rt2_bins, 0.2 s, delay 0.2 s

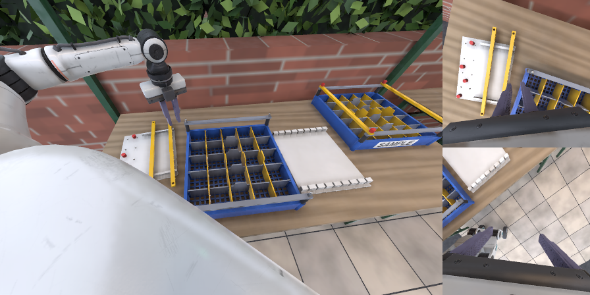R 350 -370 296, 0 1 -100, -8 -100 -1, 128. L 420 452 170, 5 9 -99, 92 -40 1, 24. Base. Head 33 50. Camera 134 42 550, 54 35 -77, 54 -84 0

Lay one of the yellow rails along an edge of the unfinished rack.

0 128 128 128 128 128 128 0 120 133 90 128 127 111 207 128 128 128 128 128
